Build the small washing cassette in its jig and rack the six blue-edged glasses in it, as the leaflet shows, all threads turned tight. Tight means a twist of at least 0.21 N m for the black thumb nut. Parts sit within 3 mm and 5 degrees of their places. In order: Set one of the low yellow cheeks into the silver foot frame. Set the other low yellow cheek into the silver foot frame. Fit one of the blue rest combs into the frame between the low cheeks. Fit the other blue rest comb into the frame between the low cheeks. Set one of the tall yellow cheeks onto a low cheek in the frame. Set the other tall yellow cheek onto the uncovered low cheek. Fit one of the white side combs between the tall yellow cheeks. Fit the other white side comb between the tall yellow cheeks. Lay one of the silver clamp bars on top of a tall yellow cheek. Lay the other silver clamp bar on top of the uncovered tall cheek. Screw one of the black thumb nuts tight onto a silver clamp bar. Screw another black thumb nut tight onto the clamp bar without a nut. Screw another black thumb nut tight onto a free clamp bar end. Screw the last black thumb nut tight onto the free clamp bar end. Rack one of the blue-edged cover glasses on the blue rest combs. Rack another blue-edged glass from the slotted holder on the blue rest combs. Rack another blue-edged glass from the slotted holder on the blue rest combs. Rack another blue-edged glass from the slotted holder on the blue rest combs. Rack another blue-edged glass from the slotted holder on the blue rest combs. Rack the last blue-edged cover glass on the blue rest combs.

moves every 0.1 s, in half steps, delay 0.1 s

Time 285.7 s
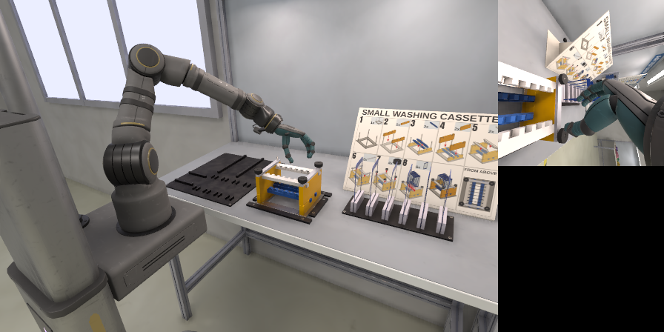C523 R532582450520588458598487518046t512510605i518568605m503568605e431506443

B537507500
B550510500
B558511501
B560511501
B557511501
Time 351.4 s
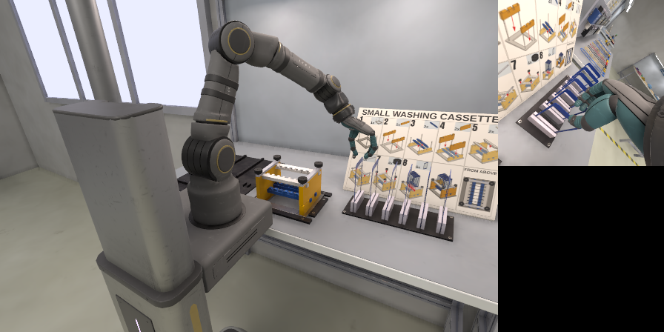C523 R576580443500600500583500444019t513524604i518555605m504556605e489498425

Rt500505499i500497500m500498500
R500500500t499494502i500504502m500501501
Ri500502501
hold
Ri500501500
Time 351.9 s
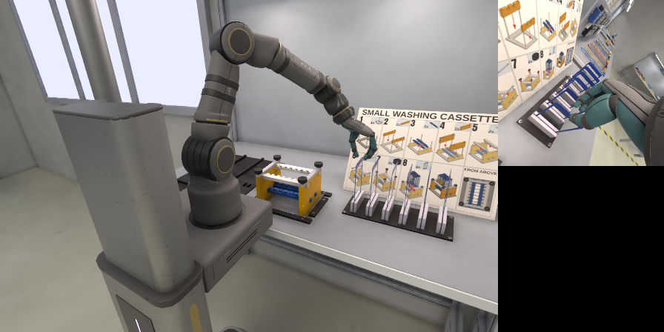C523 R576581443500600500583500444014t513527604i518553606m504554605e489499426

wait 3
R499500502
hold
hold
R500500500
hold
hold
R501514498
R501526498
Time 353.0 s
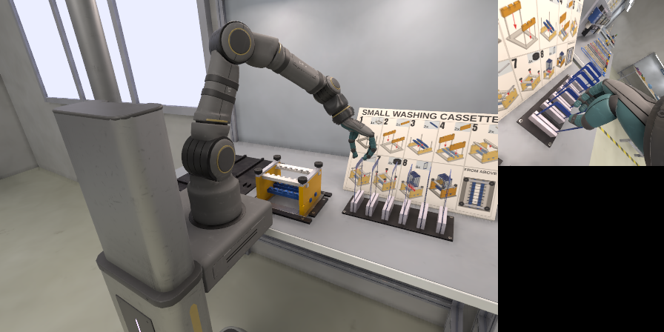C523 R576581443500600500583500444016t512526605i518554606m504554605e489499426

R501534498
R501530498
R500520500
hold
hold
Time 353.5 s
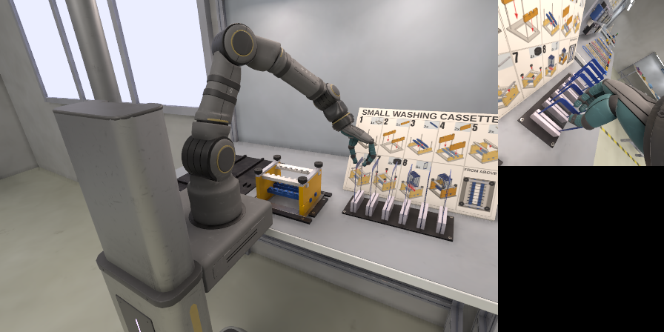C523 R576586443500600500583500444016t512526605i518554606m504554605e490500427

R500502500
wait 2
Rt501508498i500494498m500494497
Rt501510498m500494498
Ri500494498m500494497
Rt501508498i500495499m500495498
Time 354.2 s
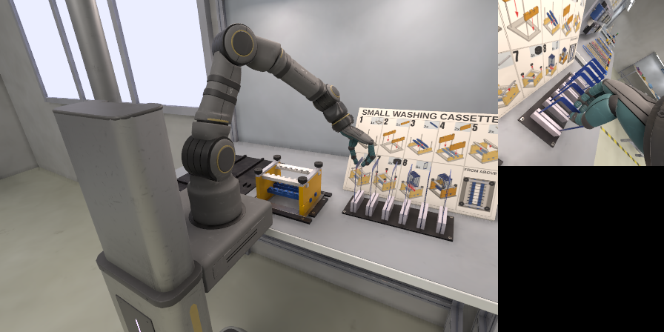C523 R576586443500600500583500444006t513531603i518549604m504550603e491500428

Rt502508498i500496499m500495498
Rt502509497i500495499
Rt501510496i500494498m500495498
Rt501511495
Rm501495497
hold
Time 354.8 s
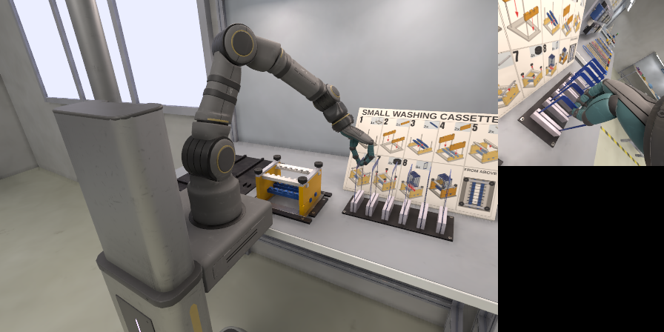C523 R576586443500600500583500444000t514537603i518546604m503546602e491500428

hold
R500482500
R500462500
R502442501
R500434500
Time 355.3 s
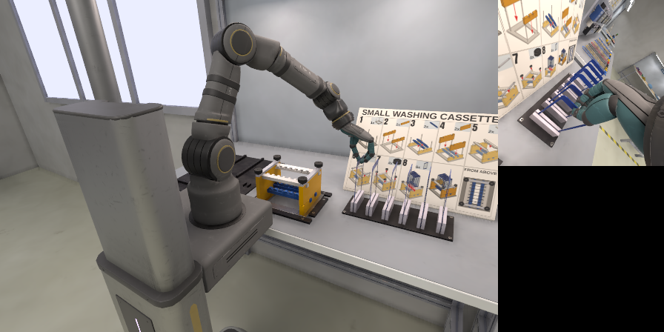C523 R576583443500600500583500444000t514537603i518546604m504546602e490499427

R500442500
R500454500
hold
R502486501
hold
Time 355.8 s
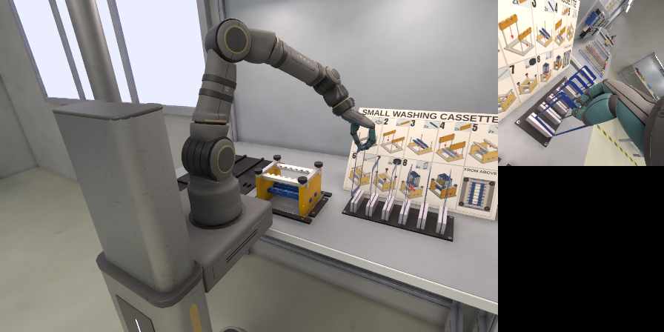C523 R576574443500600500583500444000t514537602i518546604m504545602e487497423

hold
hold
R501476498
R500450500
R495410502
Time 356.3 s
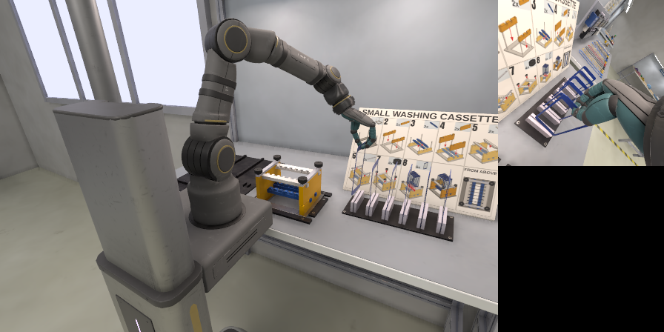C523 R576572443500600500583500444000t514537602i518546604m504545602e487497423

R483382508
R453376519500498500500
R417388532501498498500
R382424543501496498500
R359460551500494496500
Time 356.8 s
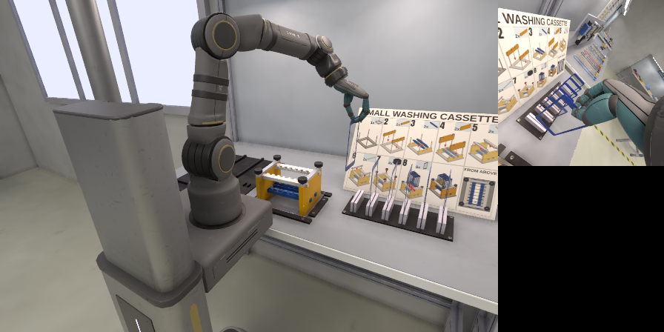C523 R568552446501600500583499445000t514537602i518546604m504545602e481494416

R347486557
R342500559499494497500
R341506561499494497500
R340510558499494497500
R342510559501494498500
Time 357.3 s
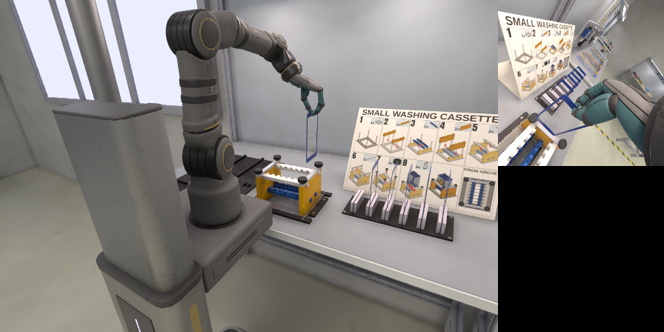C523 R539549457504600501585497448000t514537602i518546604m504545602e472492403

R351512554501494498500
R379526544501496498500
R415540531
R451546518
R478540510
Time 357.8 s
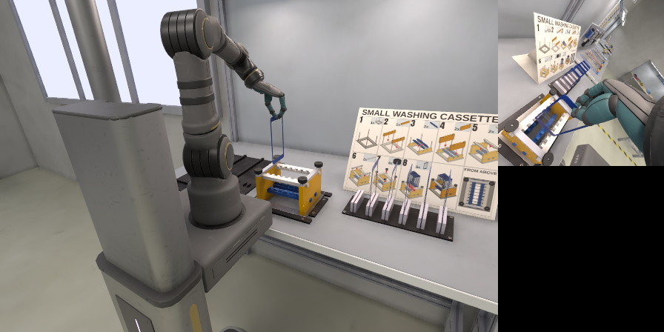C523 R515553466506600501587495451000t514537602i518546604m504545602e470492401

R492526503
R499516502
R502508501
hold
hold
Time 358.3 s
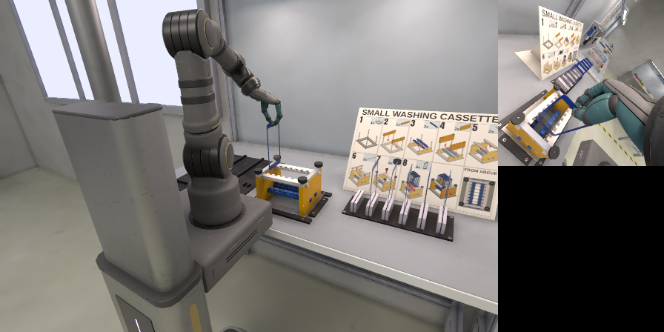C523 R513558467505600501587496451000t514537602i518546604m504545602e470492403

hold
hold
R503508499
R504516500502498501500
R504522500
R504528500
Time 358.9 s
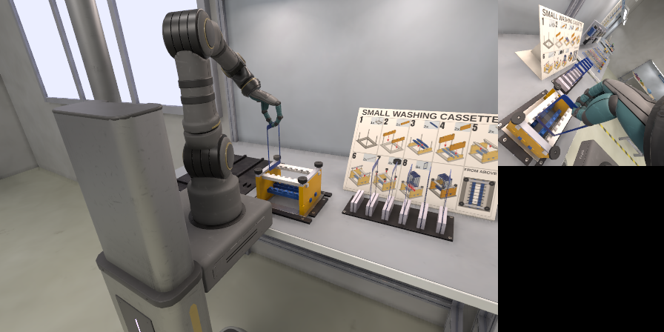C523 R513559467505600501587496451000t514537602i518546604m504545602e470492403

R503536499500500500500
R500546500
R499560502
R499570502
R500566500
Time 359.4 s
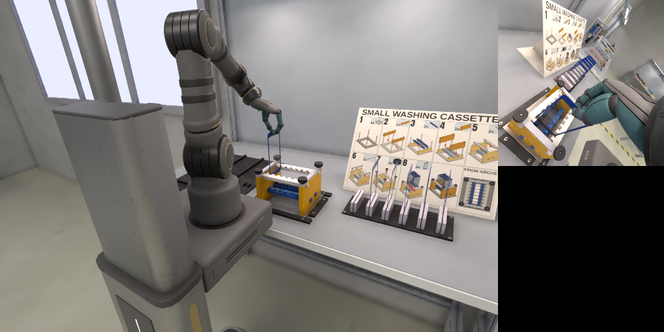C523 R513566467505600501587496451000t514537602i518546604m504545602e471492405

R500556500500500500500
R500540500499500497500
R499528502
R499516502
hold
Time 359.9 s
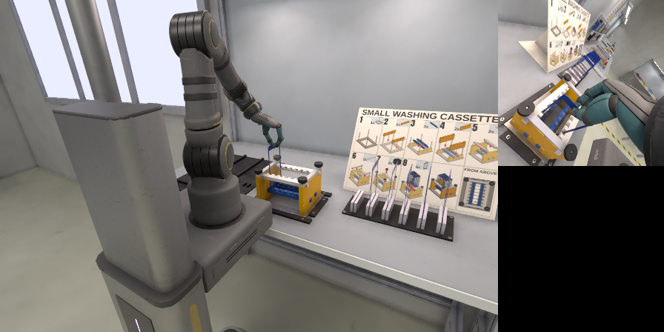C523 R513577467506600501587495451000t514537602i518546604m504545602e472493410

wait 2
Rt500508496i499496498m500497498
Rt500503499i500499499m500499499
Rt500499500i500501500m500501500
R502496501t500499500m500501500
R507474499t500498500i500502500m500502500
R518452494t500498500i500502500m500502500
